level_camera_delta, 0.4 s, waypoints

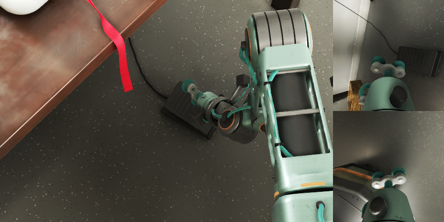R 364 1098 407, -16 99 -5, 46 11 88, 40. L 44 1185 546, -48 58 66, 47 80 -36, 40. Camera 1351, -1 92 39, 100 1 0

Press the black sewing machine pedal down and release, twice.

done
